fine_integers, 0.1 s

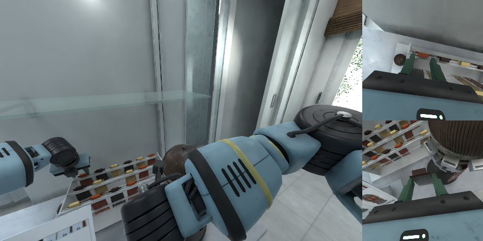R 450 48 252, 62 12 -78, 20 -98 0, 46. L 683 421 181, 45 20 -87, 41 -91 0, 39. Base. Camera 212 -7 596, 94 -7 -34, -7 -100 0
44990,4786,25158,-28866,-2909,-10254,4558,68334,42077,18105,-28695,-6154,-7638,3881,0,0,0

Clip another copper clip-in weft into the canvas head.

44768,4553,24264,-29191,-1905,-10227,3385,69055,42324,16906,-28697,-6153,-7626,3881,-4,5,0
